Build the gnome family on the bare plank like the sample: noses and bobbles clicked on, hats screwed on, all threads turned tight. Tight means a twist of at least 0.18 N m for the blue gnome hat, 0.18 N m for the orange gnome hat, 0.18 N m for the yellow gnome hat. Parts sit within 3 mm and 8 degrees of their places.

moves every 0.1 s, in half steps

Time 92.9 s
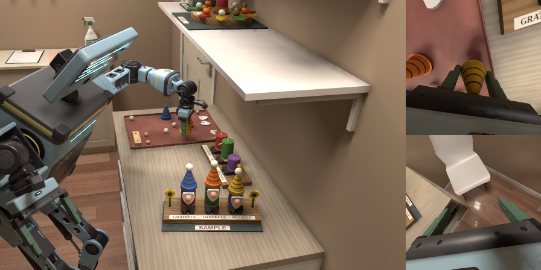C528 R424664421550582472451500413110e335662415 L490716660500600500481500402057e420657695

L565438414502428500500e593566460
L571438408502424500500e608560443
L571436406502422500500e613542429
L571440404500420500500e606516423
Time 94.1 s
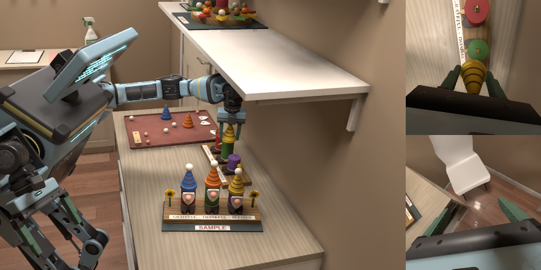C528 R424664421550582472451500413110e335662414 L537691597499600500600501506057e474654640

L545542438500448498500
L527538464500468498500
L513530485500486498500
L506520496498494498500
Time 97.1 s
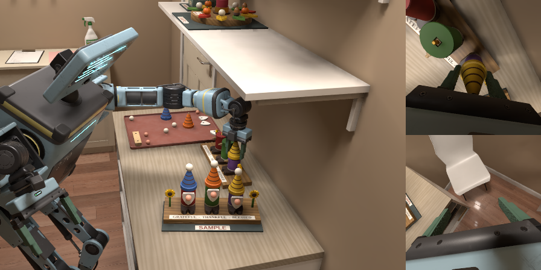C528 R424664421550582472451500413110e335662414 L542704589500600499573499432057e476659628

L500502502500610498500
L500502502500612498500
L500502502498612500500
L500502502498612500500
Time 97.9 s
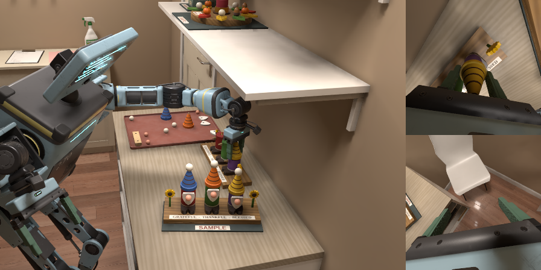C528 R424664421550582472451500413110e335662414 L542704589500600499423499436057e476659629

L500502502500614498500
L500502502500612498500
L500502502500612500500
L500502502500612500500
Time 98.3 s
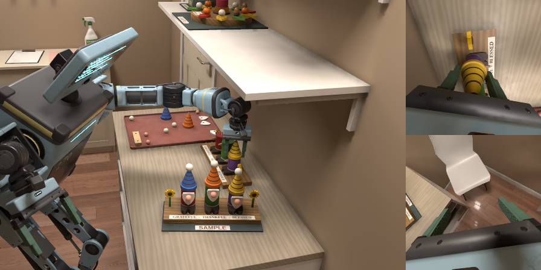C528 R424664421550582472451500413110e335662414 L542704589500600498401500516057e476658629

L500502502500612498500
L500502502500612498500
L500502502500612498500
L500500502500612498500
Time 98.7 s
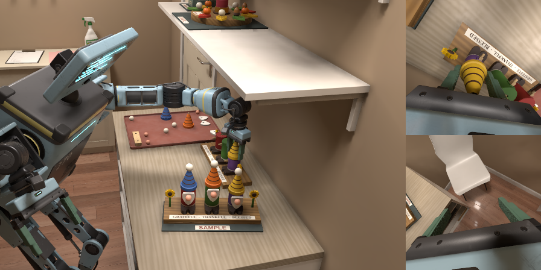C528 R424664421550582472451500413110e335662414 L542704589500600498448502585057e476658629

L500500500500612498500
L500500500500610498500
L500500502500594498500
L500500502500572498500
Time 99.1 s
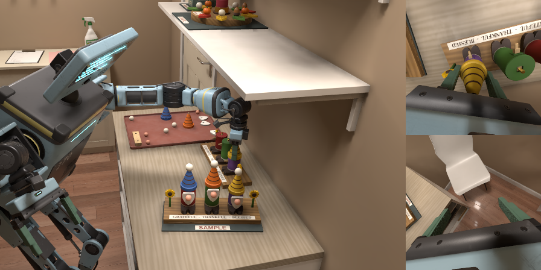C528 R424664421550582472451500413110e335662414 L542704589500600498525502597057e476658629

L500500502500540500500
L500500502500514500500
hold
L500500502500500500500
hold
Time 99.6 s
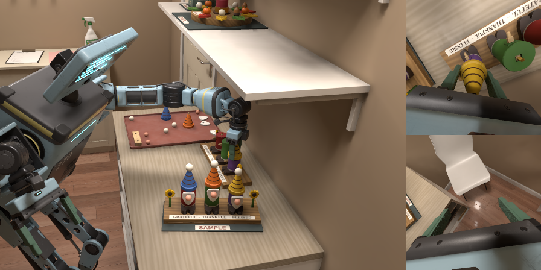C528 R424664421550582472451500413110e335662414 L542704589500600498542501591057e476658629

L500500502500496500510
L500500502500474500509
L500500500500448500500
L500500498500420502500
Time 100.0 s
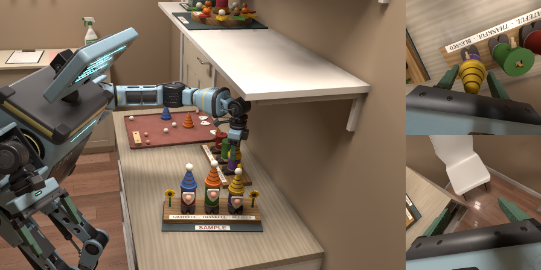C528 R424664421550582472451500413110e335662414 L542705589501600498523501597066e476658630

L498500498500398502500
L500500500500390500500
L500500500500388500500
L500500500500388502500
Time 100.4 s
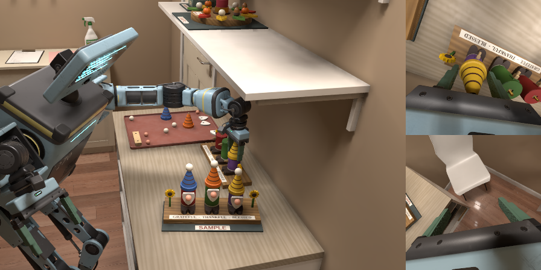C528 R424664421550582472451500413110e335662414 L542705589500600499446501584066e476658629

L500500500500390502500
L500500500500388500500
L500500500500388500500
L500500500500388500500e500494502
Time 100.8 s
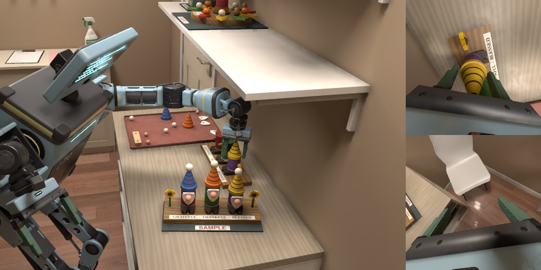C528 R424664421550582472451500413110e335662414 L542705589500600499401500515066e476659629

L500500498500388502500
L500500500500388500500
L500500500500388500500
L500500500500388502500
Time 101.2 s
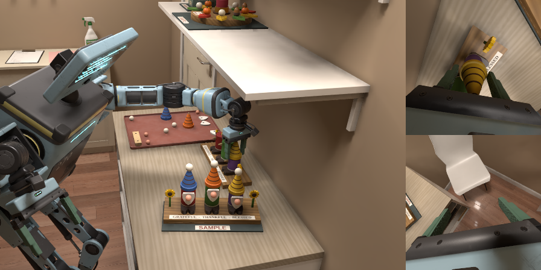C528 R424664421550582472451500413110e335662414 L542705589500600499424500435066e476658629

L500500500500388502500
L500502500500390500500
L500500500500390500500
L500500500500388502500
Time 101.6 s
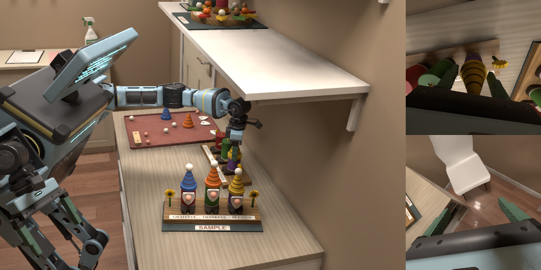C528 R424664421550582472451500413110e335662414 L542705589500600498498498400066e476659629

L500500500500388502500
L500500500500388500500
L500500500500388500500
L500500500500388502500
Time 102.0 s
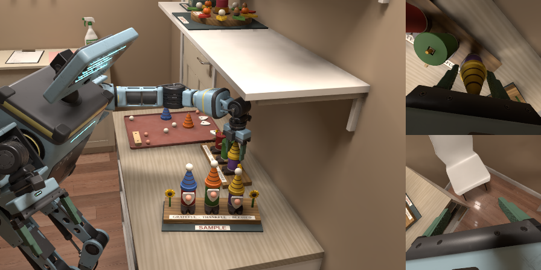C528 R424664421550582472451500413110e335662414 L542705589501600498574498433066e476660629

L500500500500388502500
L500500500500390502500
L498500500500388502500
L500500500500386502500
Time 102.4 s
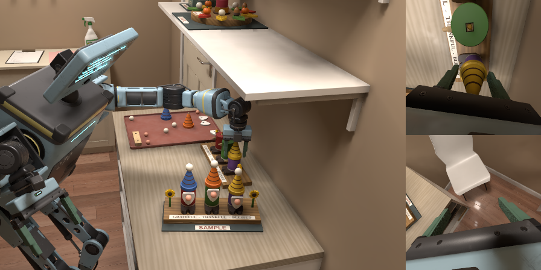C528 R424664421550582472451500413110e335662414 L542705589500600498599500511066e476660629

L500500500500402500500
L500500500500422500500
L500500500500452500500
hold
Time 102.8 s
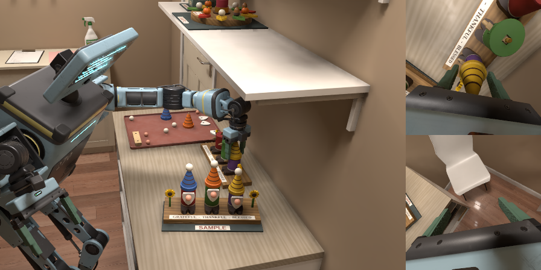C528 R424664421550582472451500413110e335662414 L542705589500600498576501565066e476661629

L500500500500498500500
L500500500
L500500500500500500489
L500500500500520500500
L500500500500548500500
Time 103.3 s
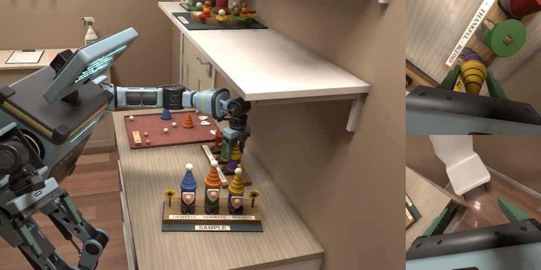C528 R424664421550582472451500413110e335662414 L542705589500600498579501561057e476661629

L500500500500574500496
L500500500500598500500
L500500500500610498500
L500500500500612498500
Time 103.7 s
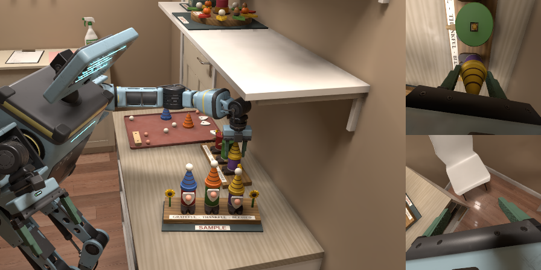C528 R424664421550582472451500413110e335662414 L542705589500600498600500497057e476660629

L500500500500612498500
L500500500500612498500
L500500500500612498500
L500500500500612498500
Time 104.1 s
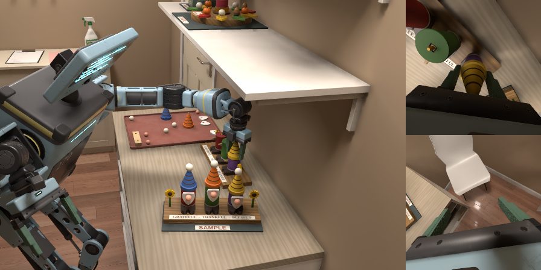C528 R424664421550582472451500413110e335662414 L542705589500600499564499423057e476660628

L498500500498614498500
L498500500498612498500
L500500500498612498500
L500500500498612500500
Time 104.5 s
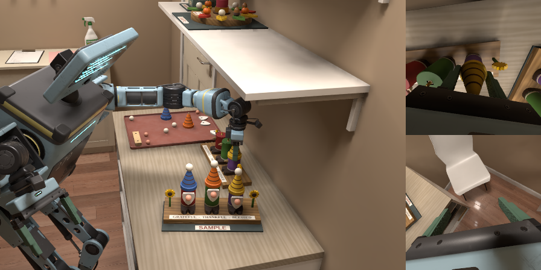C528 R424664421550582472451500413110e335662414 L542705589500600499484499401057e476659629

L500500500500612500500
L500500502500612500500
L500500502498612500500
L500500502498610498500
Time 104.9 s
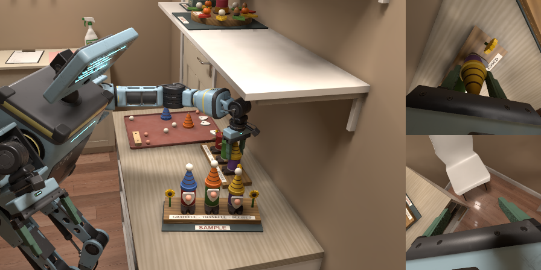C528 R424664421550582472451500413110e335662414 L542705589500600499415499447057e476659629

L500500502500612498500
L500500502500612498500
L500500502500612498500
L500500502500614498500
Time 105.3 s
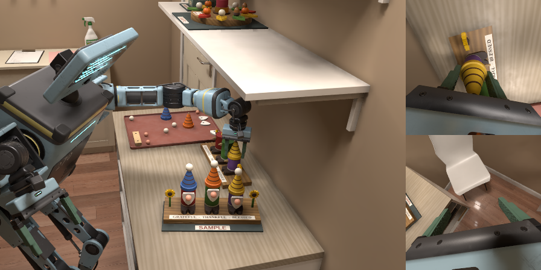C528 R424664421550582472451500413110e335662414 L542705589500600498404500529057e476659629

L500500502500612498500
L500500502500612498500
L502500502500610498500
L502500502500610498500
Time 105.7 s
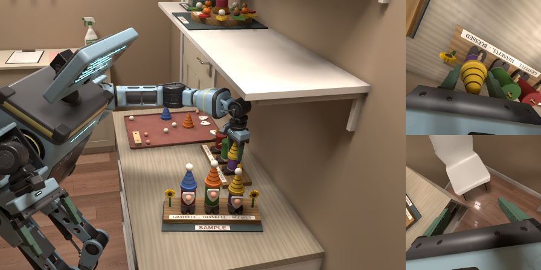C528 R424664421550582472451500413110e335662414 L542705589499600499459501591057e476658629

L502500502498612498500
L500500502498602498500
L500500502498582498500
L500500502498554498500
